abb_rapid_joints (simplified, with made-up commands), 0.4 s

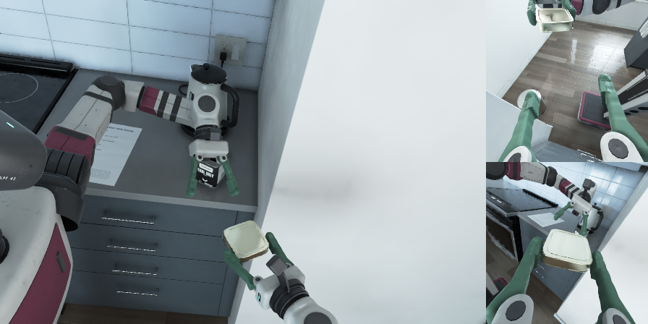R joints 66 -6 37 -94 99 -83, 445 148 1161, -49 84 -21, 86 51 0, 80. L joints -13 89 96 -31 70 -74, 358 320 1126, 21 -83 -52, -88 -39 27, 100. Torso joints 805. Camera 357 -281 1807, 7 72 -69, 99 3 13
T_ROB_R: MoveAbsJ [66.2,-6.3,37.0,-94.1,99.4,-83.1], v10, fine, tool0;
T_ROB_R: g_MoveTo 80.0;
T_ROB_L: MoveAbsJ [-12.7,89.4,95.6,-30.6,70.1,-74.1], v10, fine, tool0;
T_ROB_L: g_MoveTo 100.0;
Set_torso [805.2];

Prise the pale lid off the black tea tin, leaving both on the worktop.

T_ROB_R: MoveAbsJ [66.2,-6.2,37.0,-94.0,99.4,-83.1], v10, fine, tool0;
T_ROB_R: g_MoveTo 71.0;
T_ROB_L: MoveAbsJ [20.2,84.1,100.3,-54.2,79.6,-38.3], v400, fine, tool0;
